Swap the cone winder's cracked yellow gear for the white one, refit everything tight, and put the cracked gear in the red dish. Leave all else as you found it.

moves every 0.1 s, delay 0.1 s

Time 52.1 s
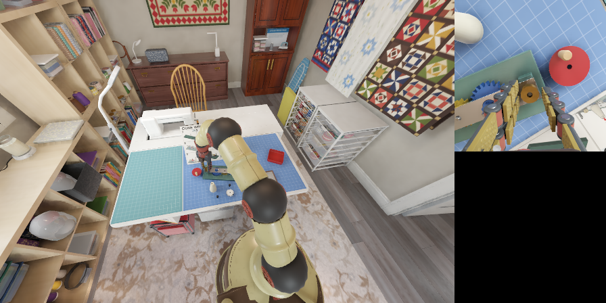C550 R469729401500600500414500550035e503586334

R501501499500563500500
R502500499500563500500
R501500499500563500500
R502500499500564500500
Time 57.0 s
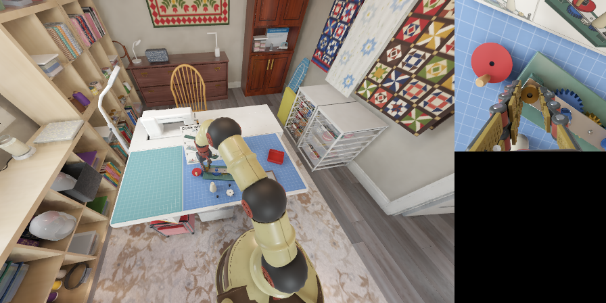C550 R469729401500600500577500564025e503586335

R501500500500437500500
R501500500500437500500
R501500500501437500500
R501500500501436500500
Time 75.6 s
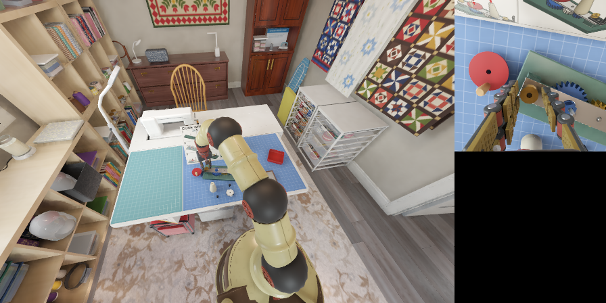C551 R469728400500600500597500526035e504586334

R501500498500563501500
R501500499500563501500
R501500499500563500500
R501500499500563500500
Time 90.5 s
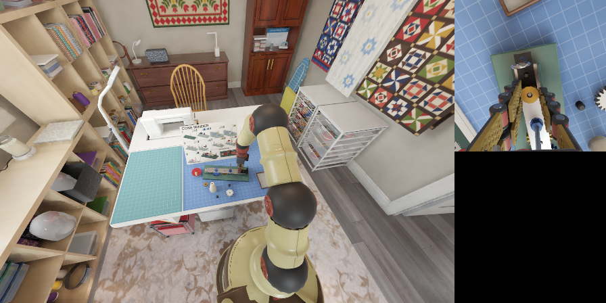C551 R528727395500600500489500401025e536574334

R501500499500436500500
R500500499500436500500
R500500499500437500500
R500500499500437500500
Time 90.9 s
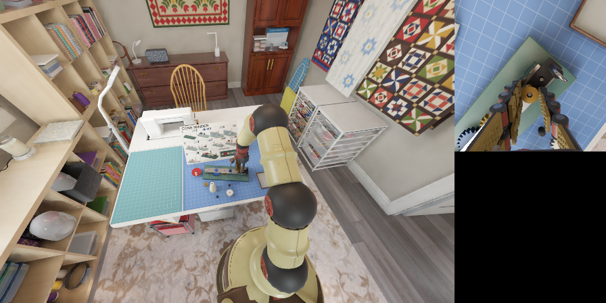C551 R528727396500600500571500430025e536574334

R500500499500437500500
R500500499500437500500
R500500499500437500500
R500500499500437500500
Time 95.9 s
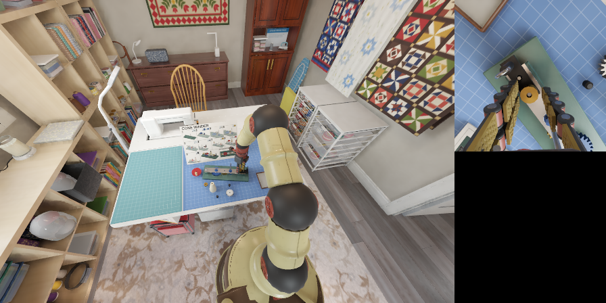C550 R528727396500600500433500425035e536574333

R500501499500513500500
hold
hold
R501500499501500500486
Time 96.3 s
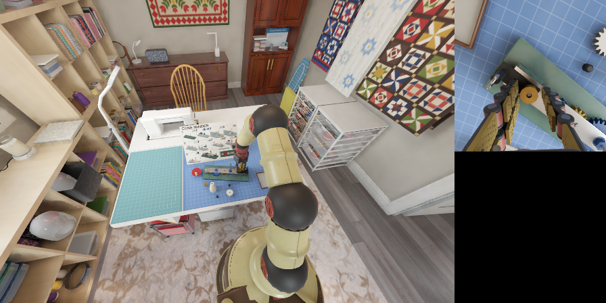C550 R528727396500600500420500440035e536575333

Re498497507
hold
hold
R500501500
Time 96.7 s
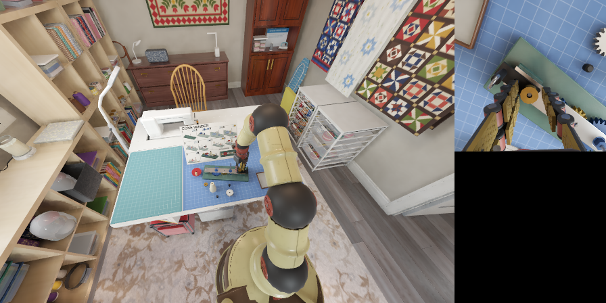C550 R528727396500600500420500440035e535574334

hold
hold
hold
R500501499500496500493
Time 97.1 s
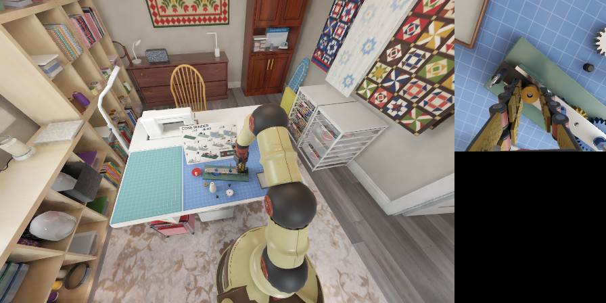C550 R528727396500600500420500440026e535574334

R500501499500479500504
R500501499500459500500
R500500498500445500500
R500500498500439500500
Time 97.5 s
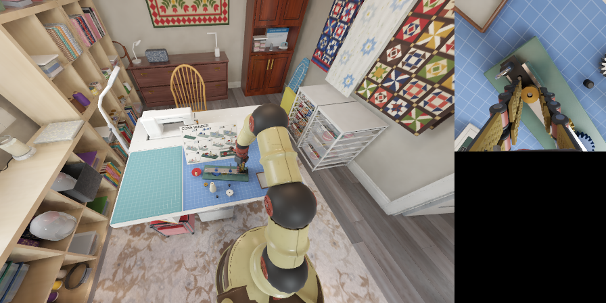C550 R528727396500600500448500415025e535574334

R500500499500437500500
R500500499500437500500
R500501499500437500500
R500501499500437500500
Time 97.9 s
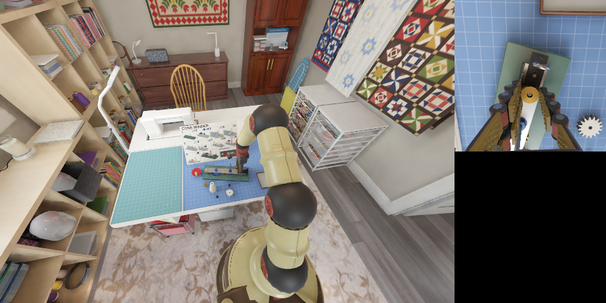C551 R528727396500600500533500406025e535574334

R500501499500437500500
R500501499500436500500
R500501499500436500500
R500501499500437500500
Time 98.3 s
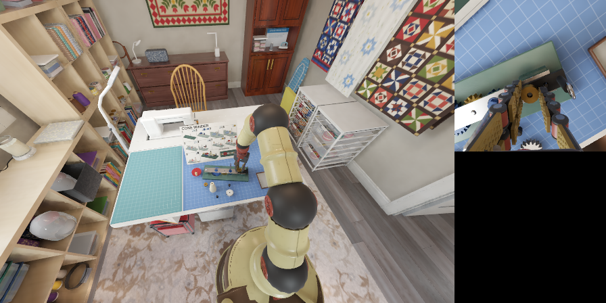C550 R528727396500600500595501467025e536574334

R500501499500437500500
R500501499500437500500
R500501499500437500500
R500501499500437500500
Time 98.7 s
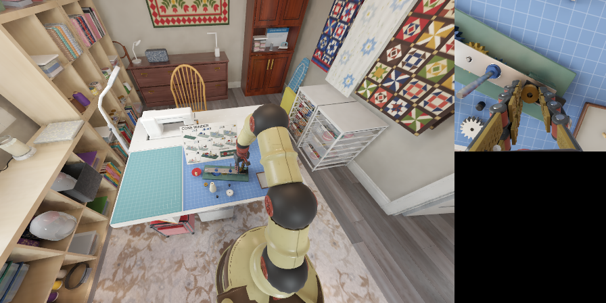C550 R528727396499600500585500553025e536574334

R500501499500436500500
R500500499500436500500
R500500499500437500500
R500500499500437500500
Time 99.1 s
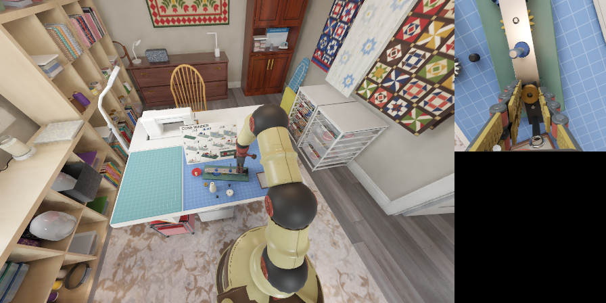C550 R528726396500600500511500599025e536574334

R500500499500437500500
R500500498500437500500
R500501498500440500500
R500501499500447500500
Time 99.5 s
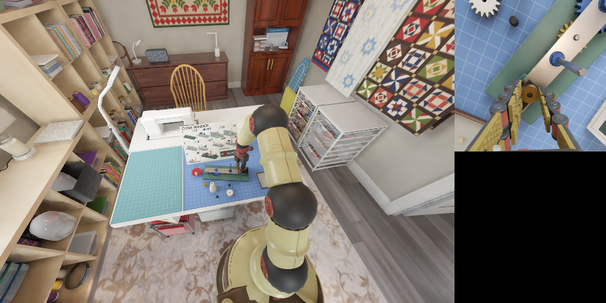C551 R528726396500600500430500572025e536574333

R500501499500467500500
Re499497504
hold
hold
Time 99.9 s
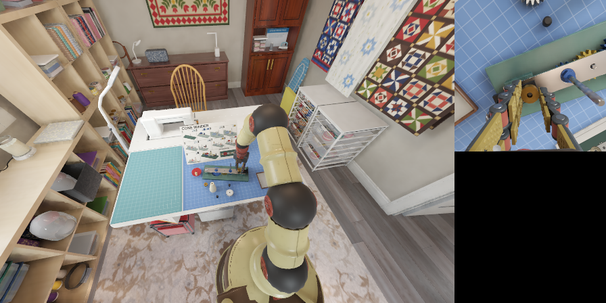C550 R528726396500600500408500539025e535574334

R500501499500500500515
R500501499500500500510
hold
hold
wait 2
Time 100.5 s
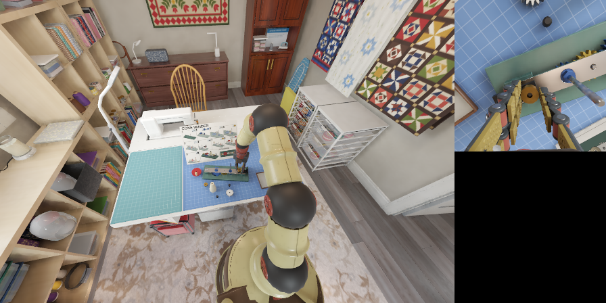C550 R528727396500600500408500539030e535574334

hold
hold
R501500499500503500500
R501500499500521500500
R501500499501541500500
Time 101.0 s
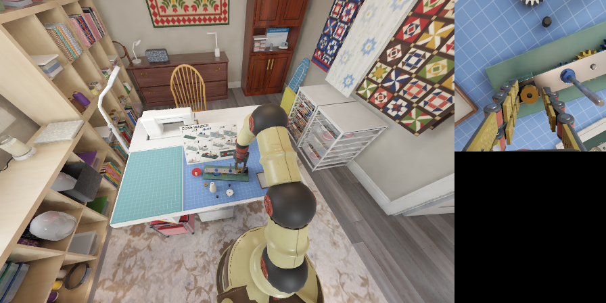C550 R528727396500600500409500541035e535574334

R500500500501555500500
R500501500500561500500
R501501500500563501500
R501501499500563500500
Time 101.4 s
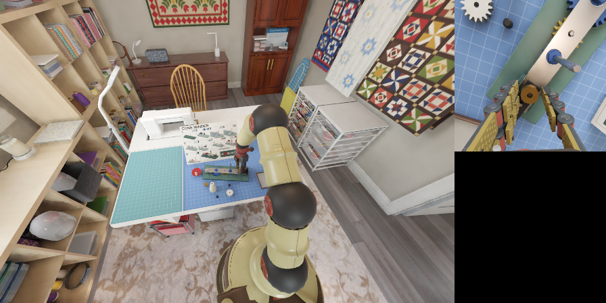C550 R528726396500600500456500590035e535574334

R501500498500563500500
R501500499500563500500
R501500499500563500500
R501500499500563500500
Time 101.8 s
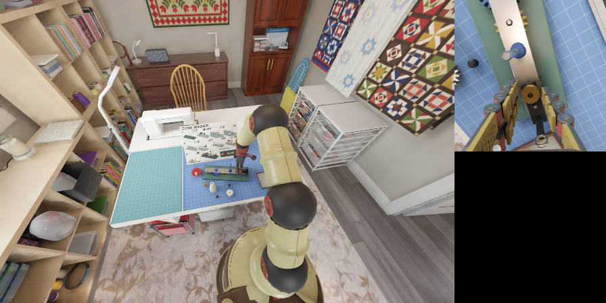C550 R528726396500600500542500591035e536574334

R500501499500563500500
R501501499500564500500
R501500499500563500500
R501500499500563500500
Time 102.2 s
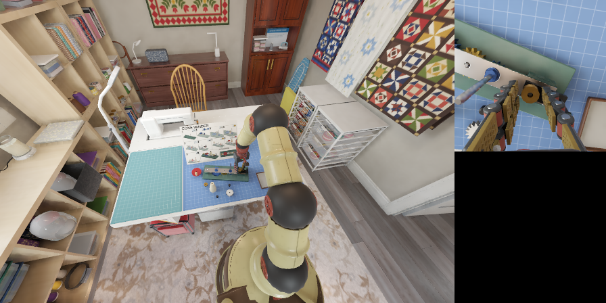C550 R528727396500600500597500523035e536574334

R500500499500563500500
R500501499500563500500
R500500498500563500500
R500500498500563500500
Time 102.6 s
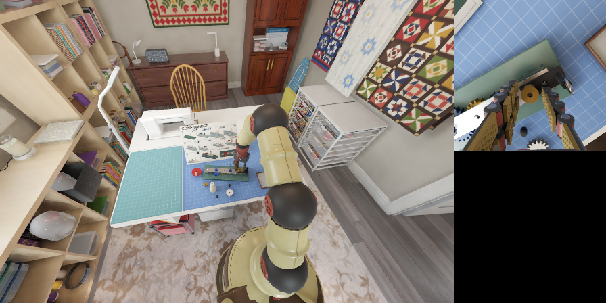C550 R528726396500600500579500439035e536574334

R500500499501563500500
R500501499501563500500
R500501499500563500500
R500500499500563500500
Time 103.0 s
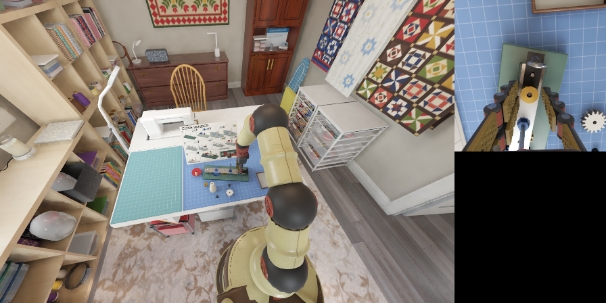C550 R528726396500600500502500400035e536574333

R500500500500560500500
R500500499500553500500
R500501499500533500500
hold
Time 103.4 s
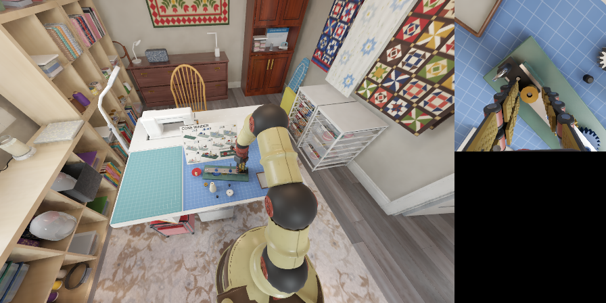C550 R528726396500600500427500431035e536574333

hold
hold
R501500499500500500486
hold
hold
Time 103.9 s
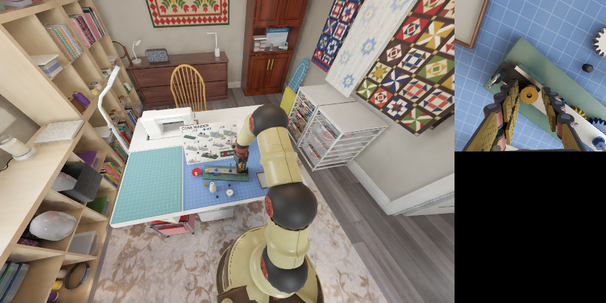C550 R528726396500600500420500440035e536574334

hold
hold
hold
hold
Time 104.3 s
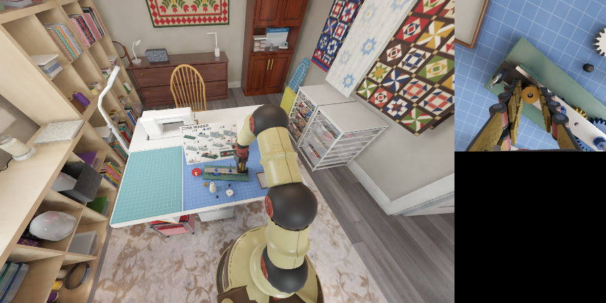C551 R528726396500600500420500440026e535574333

R499501498500500500493
R499501498500489500504
R500501498500468500500
R500501498500450501500
R500500498500441501500
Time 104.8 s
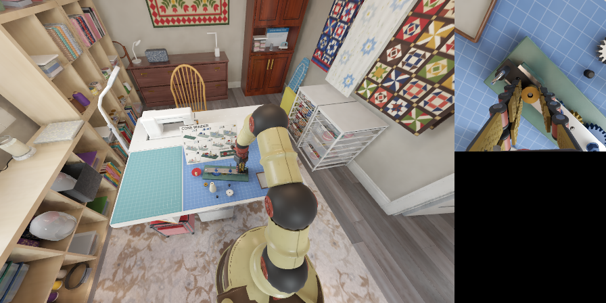C551 R528726396500600500432500426025e535574333

R500500498500438500500
R500500498500437500500
R500500498500436500500
R500501498500436500500
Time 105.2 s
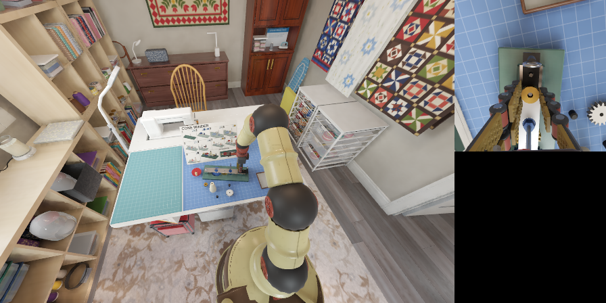C551 R528726396500600500511500401025e536574333

R500501498500436500500
R500501498500436500500
R501501498499436500500
R501501498499436500500
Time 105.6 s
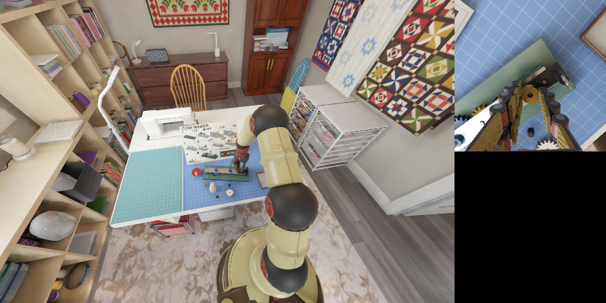C551 R528726396500600501585501447025e536574333

R501501498500437500500
R501501499500437500500
R501501499500437499500
R500501499500436499500
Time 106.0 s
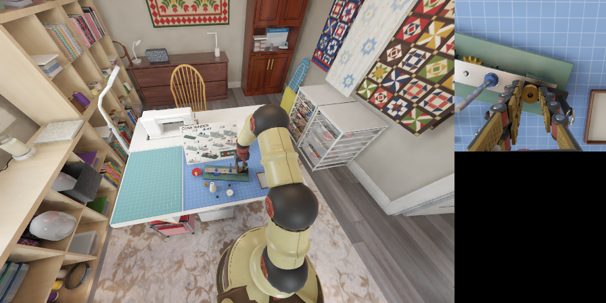C551 R529726396499600500595501532025e536574333

R500501499500436499500
R500501499500437500500
R500501499500437500500
R500501499500437500500
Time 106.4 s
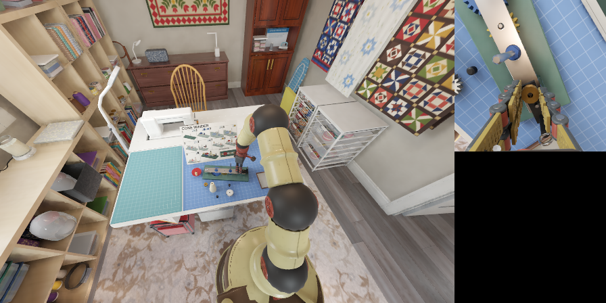C550 R528726396500600500533500594025e536574333

R500500499500437500500
R500500499500437500500
R500501499500438500500
R500501499501442500500
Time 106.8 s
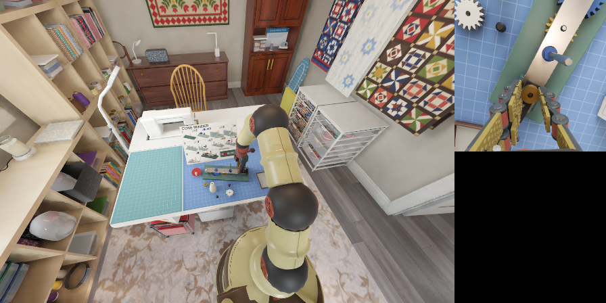C550 R528726396500600500448500585025e536574333

R500501499501457500500
R500501499500478500500
hold
R500501499500499500500
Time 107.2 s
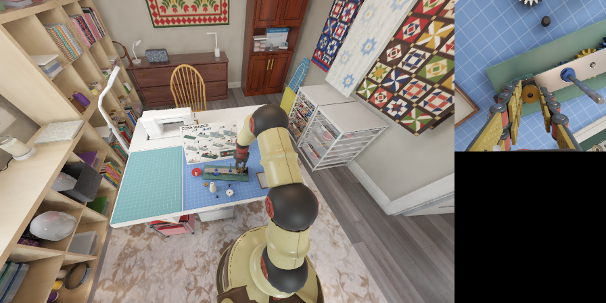C550 R528726396500600500408500540025e535574333

hold
R500501499500500500515
R500501499500500500510
hold
